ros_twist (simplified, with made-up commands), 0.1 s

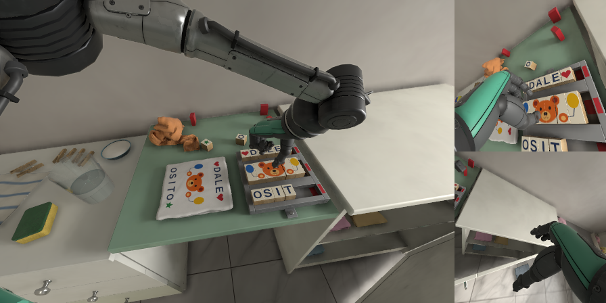R 353 -408 311, 0 0 -100, 100 0 0, 96, tips 15 -12 123, 21 106 124, 4 106 125, -13 107 122, -28 104 102. L 514 14 68, -8 8 -99, -73 -68 0, 21, tips 15 -21 124, 15 -72 125, 6 -43 72, -10 -40 63, -21 -39 56. Base. Head 15 28. Camera 212 23 376, 68 22 -70, 24 -97 -7

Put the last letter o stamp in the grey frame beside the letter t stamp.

right_twist: {linear: {x: 0.000, y: 0.000, z: 0.000}, angular: {x: 0.00, y: 0.00, z: 0.00}}
right_gripper: {position: 0.096}
right_thumb: {thumb_x: 0.000, thumb_y: 0.000, thumb_z: 0.000}
right_index: {index_x: 0.000, index_y: 0.000, index_z: 0.000}
right_middle: {middle_x: 0.000, middle_y: 0.000, middle_z: 0.000}
right_ring: {ring_x: 0.000, ring_y: 0.000, ring_z: 0.000}
right_little: {little_x: 0.000, little_y: 0.000, little_z: 0.000}
left_twist: {linear: {x: 0.230, y: 0.183, z: -0.004}, angular: {x: -0.14, y: -0.21, z: 1.32}}
left_gripper: {position: 0.021}
left_thumb: {thumb_x: 0.000, thumb_y: 0.000, thumb_z: 0.000}
left_index: {index_x: 0.000, index_y: 0.000, index_z: 0.000}
left_middle: {middle_x: 0.000, middle_y: 0.000, middle_z: 0.000}
left_ring: {ring_x: 0.001, ring_y: 0.001, ring_z: 0.012}
left_little: {little_x: 0.000, little_y: 0.000, little_z: 0.000}
cmd_vel: {linear: {x: 0.000, y: 0.000}, angular: {z: 0.00}}
head: {pan: 0.00, tilt: 0.00}
